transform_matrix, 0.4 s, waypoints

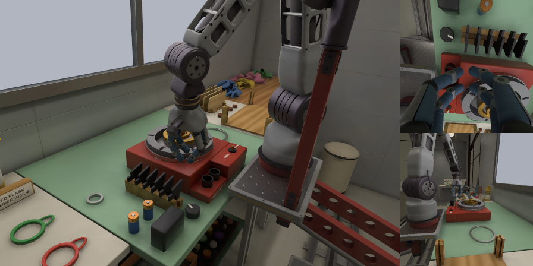R 503 272 133, 4 -16 -99, 99 16 1, 8, tips 18 -12 146, 18 12 147, -18 12 147, -18 -12 147. Base. Camera 182 788 486, 44 -79 -43, -85 -52 6
matrix: -0.155 0.987 0.036 0.503 0.974 0.159 -0.164 0.272 -0.167 0.009 -0.986 0.133; gripper: 0.008; thumb: 0.018 -0.012 0.146; index: 0.018 0.012 0.147; middle: -0.018 0.012 0.147; ring: -0.018 -0.012 0.147
base: 0.000 0.000 0.000

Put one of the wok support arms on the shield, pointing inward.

matrix: -0.018 1.000 0.004 0.496 0.985 0.019 -0.174 0.323 -0.174 0.001 -0.985 0.094; gripper: 0.009; thumb: 0.018 -0.013 0.146
